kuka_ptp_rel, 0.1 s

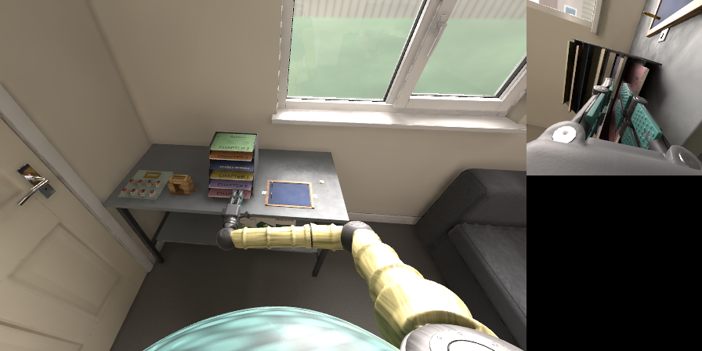R joints 47 25 93 97 140 -91 10, 798 -22 68, 96 -28 0, 0 0 -100, 16. Torso joints 694. Base. Head -11 43. Camera 132 -17 808, 72 -14 -68, -19 -98 0

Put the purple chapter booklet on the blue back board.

PTP_REL {A1 0.20, A2 0.65, A3 0.18, A4 0.12, A5 0.25, A6 0.54, A7 0.17}
